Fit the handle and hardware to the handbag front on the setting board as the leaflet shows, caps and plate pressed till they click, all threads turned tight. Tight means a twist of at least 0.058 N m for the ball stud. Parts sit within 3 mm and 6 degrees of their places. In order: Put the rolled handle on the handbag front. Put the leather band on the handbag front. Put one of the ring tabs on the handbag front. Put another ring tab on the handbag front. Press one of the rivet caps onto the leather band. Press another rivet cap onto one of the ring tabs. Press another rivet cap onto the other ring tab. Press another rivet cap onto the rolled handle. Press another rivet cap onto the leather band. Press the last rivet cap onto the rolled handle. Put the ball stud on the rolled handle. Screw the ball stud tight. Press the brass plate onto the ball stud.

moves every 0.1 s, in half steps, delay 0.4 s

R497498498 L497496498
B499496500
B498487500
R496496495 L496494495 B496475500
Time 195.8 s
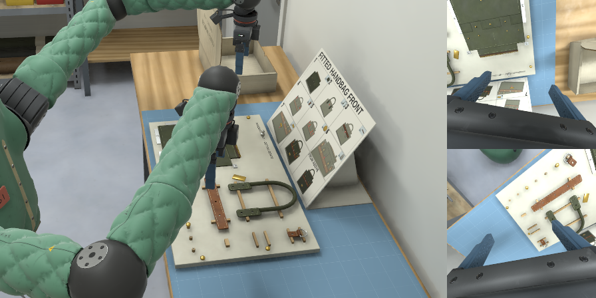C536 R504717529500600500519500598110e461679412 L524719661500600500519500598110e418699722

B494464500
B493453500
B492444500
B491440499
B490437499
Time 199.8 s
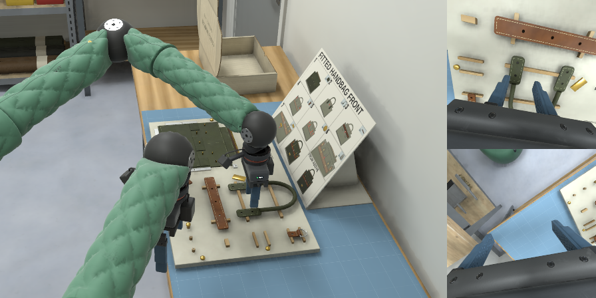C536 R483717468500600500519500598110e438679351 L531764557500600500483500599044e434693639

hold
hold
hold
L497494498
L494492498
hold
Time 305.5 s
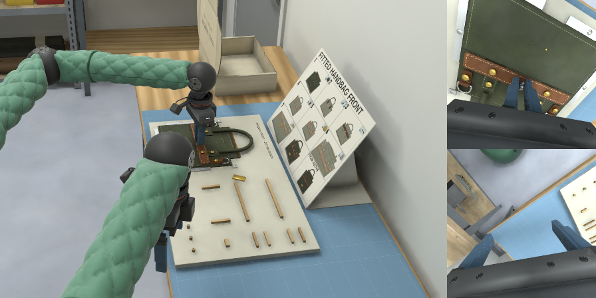C536 R483717468500600500519500598110e438679350 L494770632500600500481500598012e374729669

L497496498500604500500
L497496498500608500500
L497496498500606500500e511496498
L497494498500606500500
L498494499500606500500
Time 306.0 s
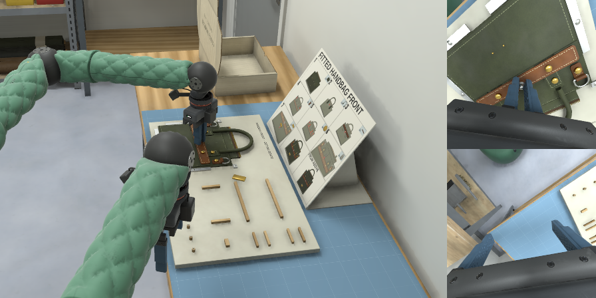C536 R483717468500600500519500598110e438679350 L494770632500600500573501569012e374729669

L498496499500608500500
L498494499500604500500e509500497
L497494498500604500500
L498496499500606500500
L498496499500608500500
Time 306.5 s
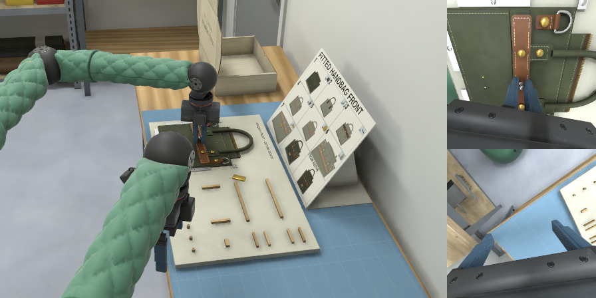C536 R483717468500600500519500598110e438679350 L494770632499600500597501476012e374729669

L498494499500604500500
L497496498500598500500
L497496498498562499500e509502497
hold
hold
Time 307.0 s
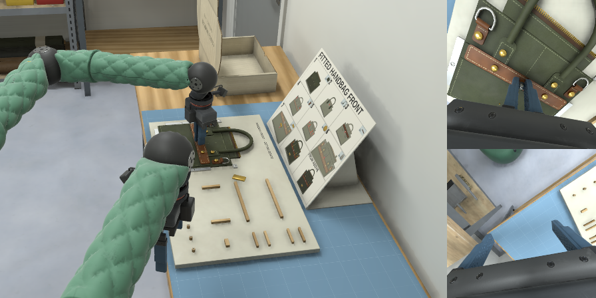C536 R483717468500600500519500598110e438679350 L494770632499600501532501405012e374729669

hold
L498494499500500500511
hold
hold
hold
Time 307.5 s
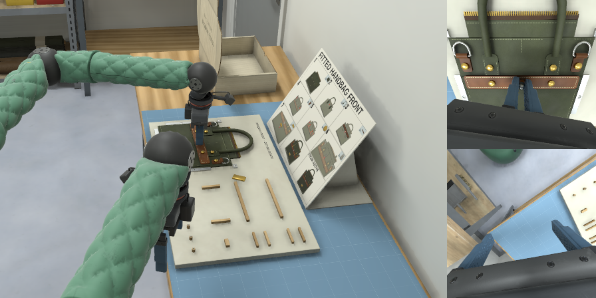C536 R483717468500600500519500598110e438679350 L494770632500600500496500400012e374730669

L497496498500492500500
L497496498500456500500
L498496499501416498500
L498498499500398500500
L497496498500394500500
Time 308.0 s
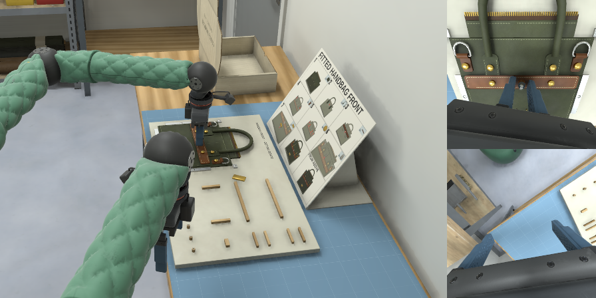C536 R483717468500600500519500598110e438679350 L494769632500600500498500400023e374730669

L497496498500396500500e511496498
L498496499500396500500
L498496499500394500500
L498496499502396501500e511494498
L498494499502394501500
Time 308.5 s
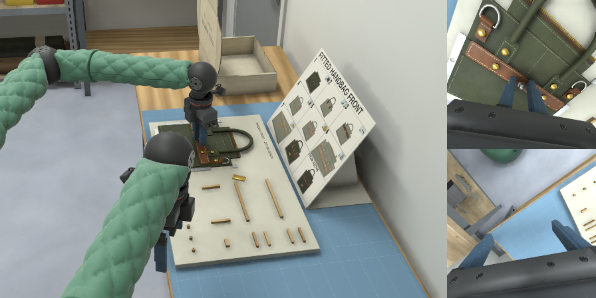C536 R483717468500600500519500598110e438679350 L494770632500600500570500429023e374729669

L498494499500394500500
L497498498500396500500
L497496498500394500500e509500497
L498496499500394500500
L498496499500394500500
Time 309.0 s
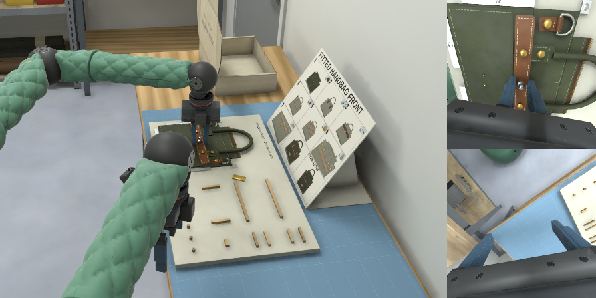C536 R483717468500600500519500598110e438679350 L494769632499600500595501531023e374729669

L497498498500396500500
L499496497500394500500e508498498
L498494499500394500500
L498494499500392500500
L497498498500394500500
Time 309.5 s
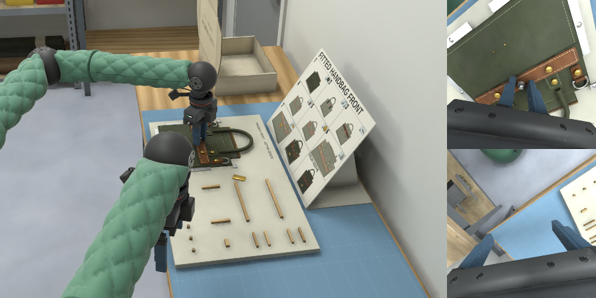C536 R483717468500600500519500598110e438679350 L494770632500600499535501593023e374729669

L498496499500394500500
L498496499500394500500e512502496
L498494499500396500500
L497494498500394500500
L497498498500394500500
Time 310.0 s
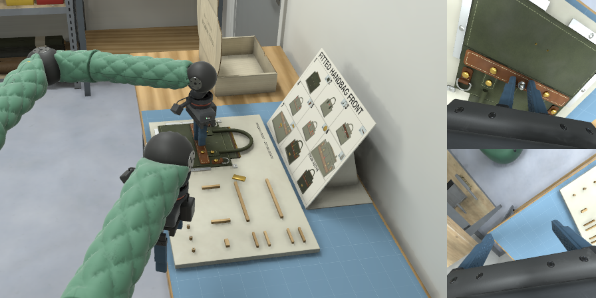C536 R483717468500600500519500598110e438679350 L494770632500600499440501580023e374729669

L498496499501396498500
L498496499500396500500
L497496498500394500500e511496498
L497496498500402500500
L498496499500440500500
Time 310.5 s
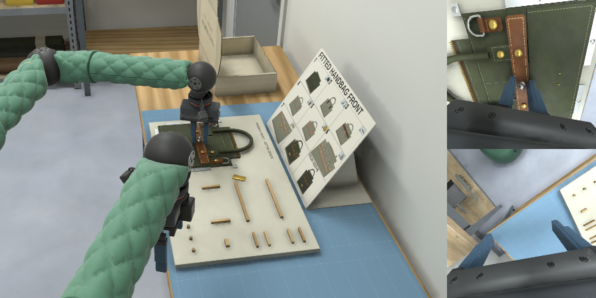C536 R483717468500600500519500598110e438679350 L494770632501600500400500493023e374730669

hold
hold
L497496498500500500500
hold
L498496499500500500478
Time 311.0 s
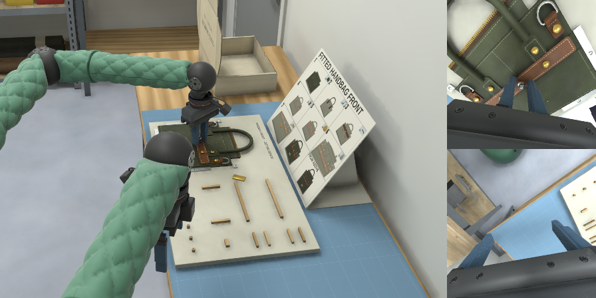C536 R483717468500600500519500598110e438679350 L494770632500600500433500426023e374730669

hold
hold
hold
L497496498501508498500
L497496498501544498500
L498496499500584500500
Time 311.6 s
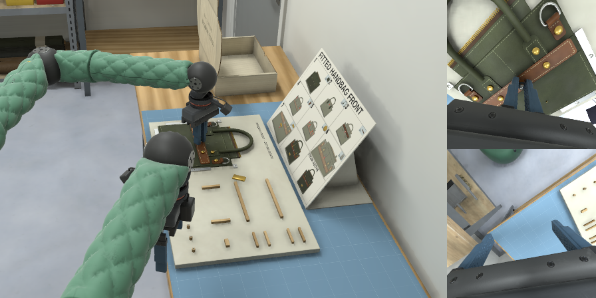C536 R483717468500600500519500598110e438679350 L494770632500600500433500426012e374729669

L498496499500602500500e512500496
L498496499500606500500
L498496499500608500500
L497496498500606500500
L497496498500604500500
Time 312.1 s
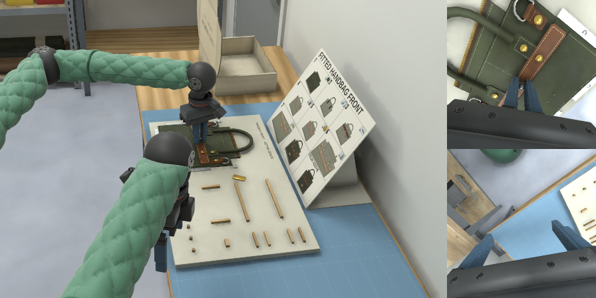C536 R483717468500600500519500598110e438679350 L494770632500600500402500478012e374730669

L497496498500604500500e508498498
L498496499500604500500
L498496499500604500500
L497496498500606500500
L497496498498606499500
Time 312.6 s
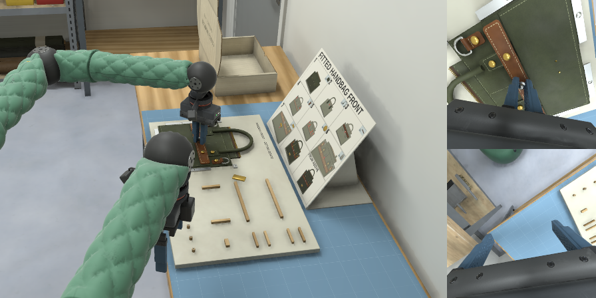C536 R483717468500600500519500598110e438679350 L494770632500600500423500563012e374730669

L498496499498606499500e512502496
L498496499500606500500
L498496499501604498500
L497496498500606500500
L497496498500606500500
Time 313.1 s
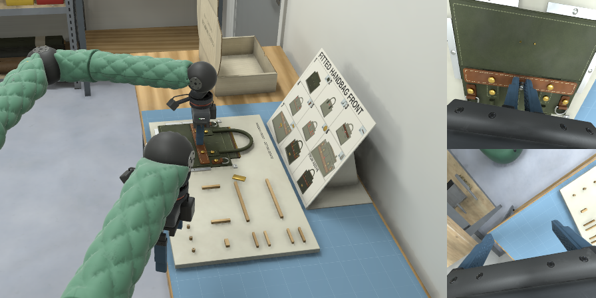C536 R483717468500600500519500598110e438679350 L494770632500600499511501599012e374730669

L497496498500604500500
L498496499500604500500e512500496
L498496499500604500500
L498496499500606500500
L497496498500606500500
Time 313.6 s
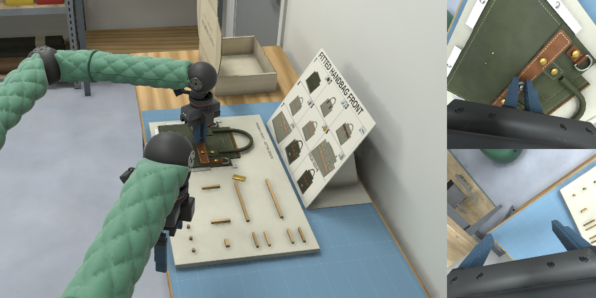C536 R483717468500600500519500598110e438679350 L494770632499600500590501544012e374729669

L497496498500606500500
L497496498500606500500
L498496499500604500500e512500496
L498496499500604500500
L498494499500606500500
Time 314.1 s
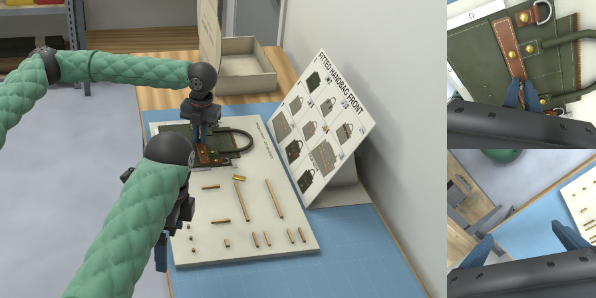C536 R483717468500600500519500598110e438679350 L494770632499600500586501449012e374729669

L497494498500598500500
L497496498500562500500
L497494498500522500500
hold
hold
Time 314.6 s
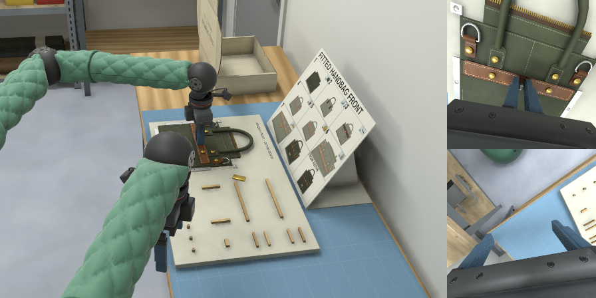C536 R483717468500600500519500598110e438679350 L494770632500600501501501400012e374729669

hold
L498494499500500500510
hold
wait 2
L498498499500476500500
L497498498500434500500
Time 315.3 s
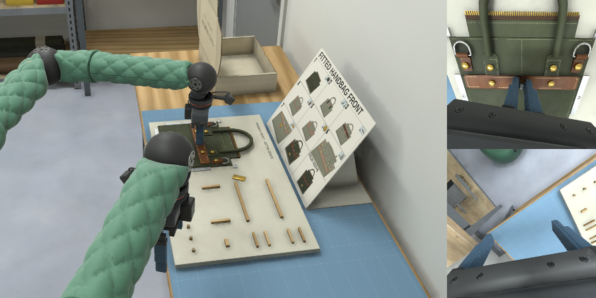C536 R483717468500600500519500598110e438679350 L494769632500600501497501400022e374729669

L497496498500404500500
L497496498500396500500e512502496
L498496499500392500500
L498496499501392498500
L497496498500394500500
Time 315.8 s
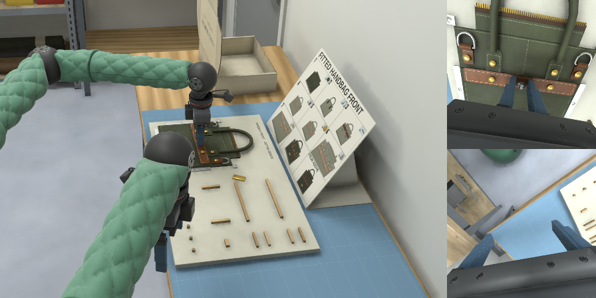C536 R483717468500600500519500598110e438679350 L494770632499600500529500404022e374729669

L497496498500392500500
L498494499500392500500
L498496499500394500500e511496498
L498496499500394500500
L498496499500394500500
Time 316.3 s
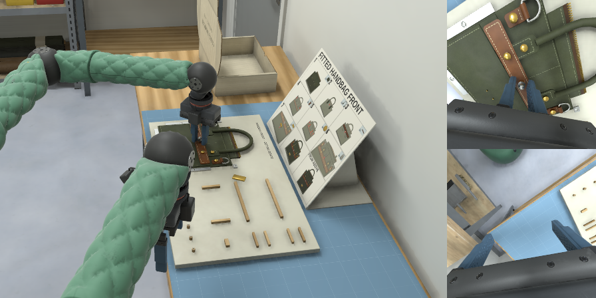C536 R483717468500600500519500598110e438679350 L494770632500600500599500484022e374729669

L498496499500394500500e512498496
L497496498500394500500
L498494499500392500500
L497498498499392502500
L499496497500392500500
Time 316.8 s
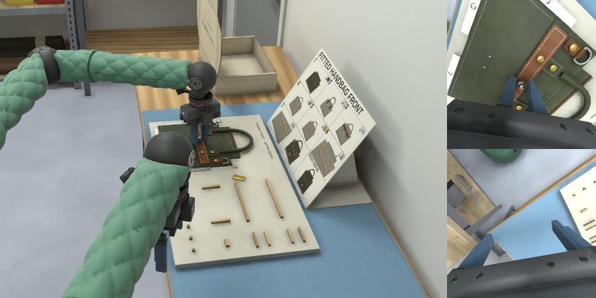C536 R483717468500600500519500598110e438679350 L494770632500600499574501567022e374730669

L498496499500392500500e512502496
L498496499500392500500
L498496499500396500500
L497498498500394500500
L497494498500394500500
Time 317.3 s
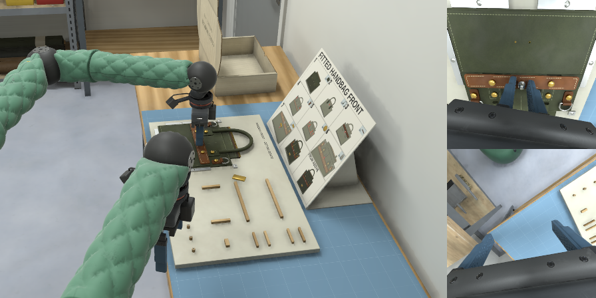C536 R483717467500600500519500598110e438679350 L494770632500600499471501596022e374730669

L497496498500416500500
L498496499500462500500
hold
L498496499501500498500
hold
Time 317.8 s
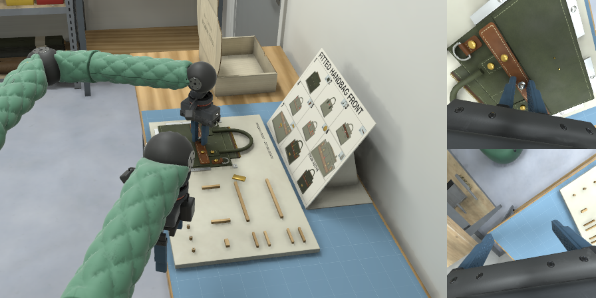C536 R483717468500600500519500598110e438679350 L494770632500600500406500533022e374729669

L497494498500500500500
L497494498500500500478
L498496499
hold
hold
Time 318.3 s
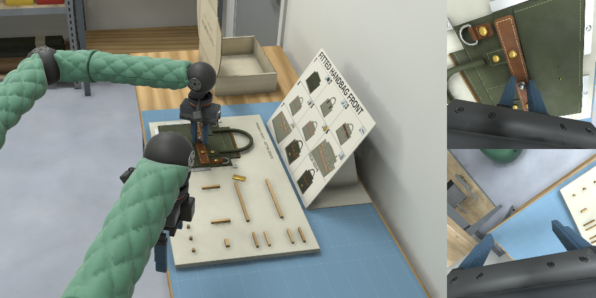C536 R483717468500600500519500598110e438679350 L494770632501600500405501530022e373729669

hold
hold
L497496498500524500500
L497496498500568500500e511498498
L498496499500598500500
L498496499500606500500
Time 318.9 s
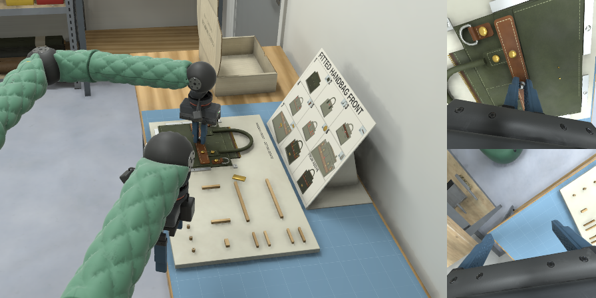C536 R483717468500600500519500598110e438679350 L494770632501600500405501530012e373729669

L497496498500606500500
L497496498500608500500e512500496
L498496499500604500500
L498496499500606500500
L497496498500608500500
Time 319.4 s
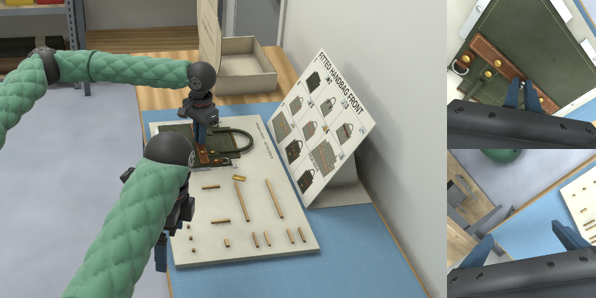C536 R483717468500600500519500598110e438679350 L494770632500600499450501586012e373729669

L497496498500608500500
L497496498500606500500e511496498
L498496499500606500500
L498496499500604500500
L497496498500606500500
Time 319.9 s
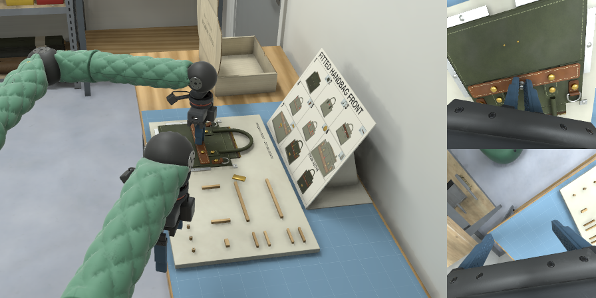C536 R483717468500600500519500598110e438679350 L494770632500600499555501584012e374729669

L497496498500608500500e512498496
L498496499500608500500
L498496499498592499500
L497496498500472500500
hold
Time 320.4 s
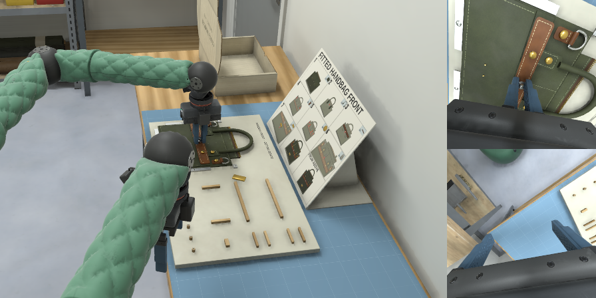C536 R483717468500600500519500598110e438679350 L494770632499600500600501499012e374729669

hold
hold
hold
L498496499500510500500
L498496499500520500500
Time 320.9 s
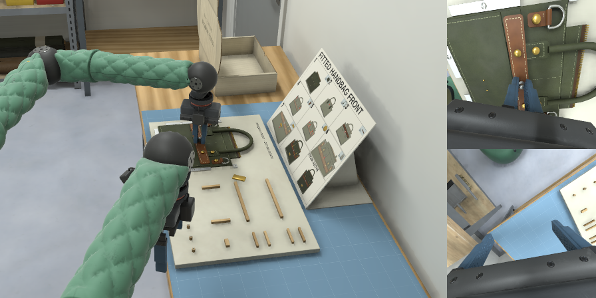C536 R483717468500600500519500598110e438679350 L494770632499600500600501490012e374729669

hold
L498496499501506498500
hold
hold
L498496499500502500539
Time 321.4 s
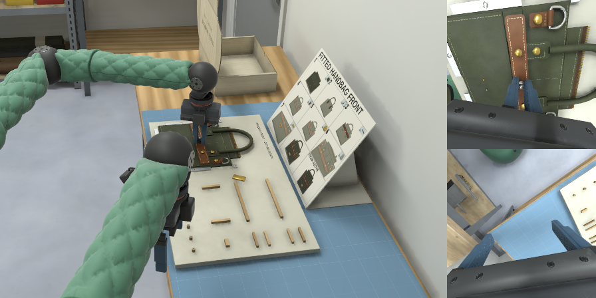C536 R483717468500600500519500598110e438679350 L494770632499600500598501483012e374729669

hold
hold
hold
hold
hold
L497488498
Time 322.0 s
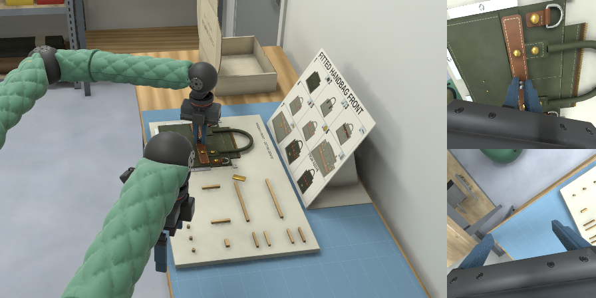C536 R483717468500600500519500598110e438679350 L494770632499600500598501481028e374729669

L497474498
L503462492500502500500
L512452482500504500500
L527460460501506498500
L547476433501508498500
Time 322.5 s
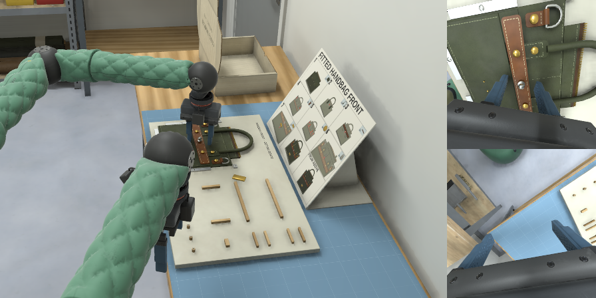C536 R483717468500600500519500598110e438679350 L494768632499600500598501481051e374729669

L561490416500508500500
L563496412500508500500e591444472
L560500413498508499500e591440467
L561498416499508497500e592444463
L554504423499506497500e582456463
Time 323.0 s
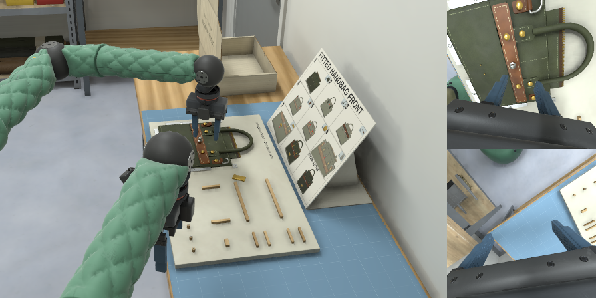C536 R483717467500600500519500598110e438679350 L502760621500600500597501476051e388720666

L543514435499506497500
L530516455
L519516472500504500500
L508512484
L503504492
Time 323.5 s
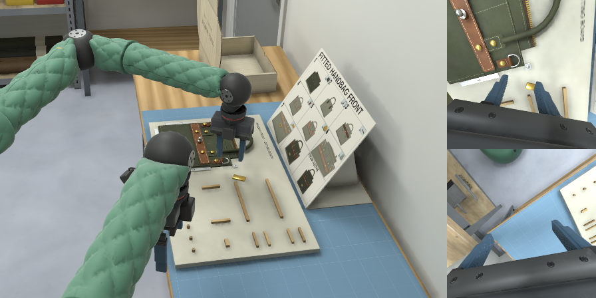C536 R483717468500600500519500598110e438679350 L520763598500600500595500469051e408708658

hold
hold
L497496498
L497502498
L497510498
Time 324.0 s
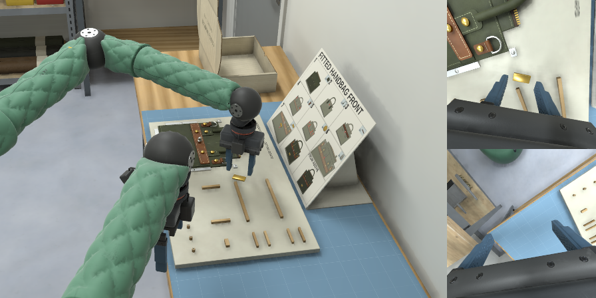C536 R483717468500600500519500598110e438679350 L523766593500600500594500467051e412706656

L497516498500498500500
L497518498
L496516499498498499500
L498512499
L498506499
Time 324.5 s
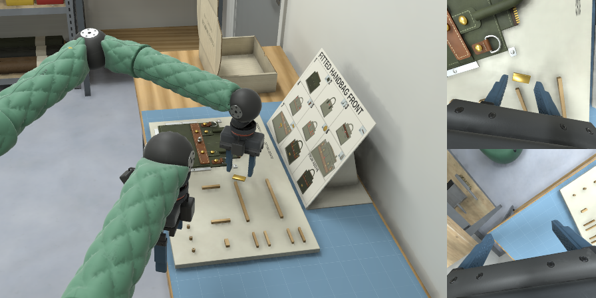C536 R483717468500600500519500598110e438679350 L523769593500600500595500468051e412707656

hold
hold
hold
L498496499501500498460
L498496499501500498460
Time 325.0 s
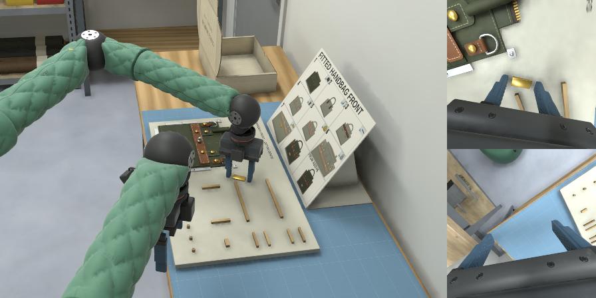C536 R483717468500600500519500598110e438679350 L523772593500600500595500468051e412708656

L498496499500500500460
L498496499500500500490
L497488498500500500490
L497476498500500500490
L494460501500512500500
L489446505500530500500e501488498
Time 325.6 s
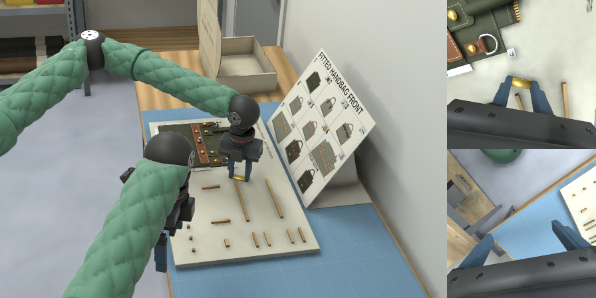C536 R483717468500600500519500598110e438679350 L523772593501600500595499468035e412708656

L470448521500542500500e483496508
L442464541500544500500e450518524
L421482558500546500500
L412492564502546501500
L413498562502546501500
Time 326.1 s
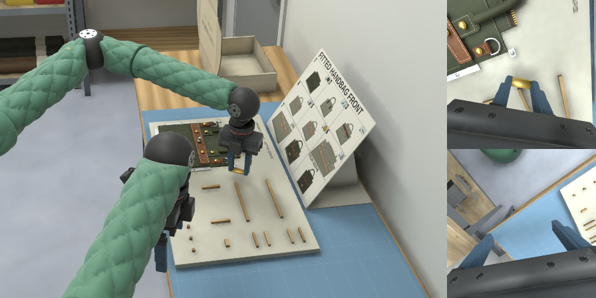C536 R483717468500600500519500598110e438679350 L521763594501600500589499455035e409707658

L414498561502546501500
L416498562500546500500
L413500562500546500500
L421502558501542503500e426552511
L435502548501538503500e447546503
